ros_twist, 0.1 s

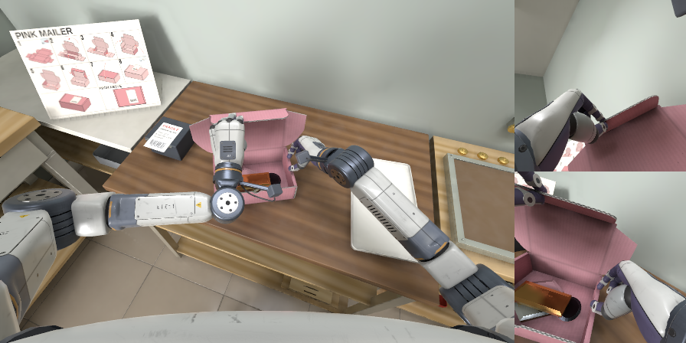R 561 -100 91, 16 41 -90, 98 4 19, 13, tips 15 27 125, 15 66 125, 6 44 74, -10 40 66, -21 39 60. L 576 43 235, 94 -6 -33, -33 -5 -94, 0, tips 15 -40 123, 17 -51 125, 7 -45 63, -10 -42 56, -22 -42 51. Base. Head 0 55. Camera 120 0 656, 58 0 -81, 0 -100 0

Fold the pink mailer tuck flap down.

right_twist: {linear: {x: 0.000, y: 0.000, z: 0.000}, angular: {x: 0.00, y: 0.00, z: 0.00}}
right_gripper: {position: 0.020}
right_thumb: {thumb_x: 0.009, thumb_y: -0.007, thumb_z: -0.009}
right_index: {index_x: 0.000, index_y: 0.000, index_z: 0.000}
right_middle: {middle_x: 0.000, middle_y: 0.000, middle_z: 0.000}
right_ring: {ring_x: 0.000, ring_y: 0.000, ring_z: 0.000}
right_little: {little_x: 0.000, little_y: 0.000, little_z: 0.000}
left_twist: {linear: {x: -0.002, y: 0.001, z: 0.049}, angular: {x: -0.10, y: 0.75, z: -0.01}}
left_gripper: {position: 0.000}
left_thumb: {thumb_x: 0.000, thumb_y: 0.000, thumb_z: 0.000}
left_index: {index_x: 0.000, index_y: 0.000, index_z: 0.000}
left_middle: {middle_x: 0.000, middle_y: 0.000, middle_z: 0.000}
left_ring: {ring_x: 0.000, ring_y: 0.000, ring_z: 0.000}
left_little: {little_x: 0.000, little_y: 0.000, little_z: 0.000}
cmd_vel: {linear: {x: 0.000, y: 0.000}, angular: {z: 0.00}}
head: {pan: 0.00, tilt: 0.00}
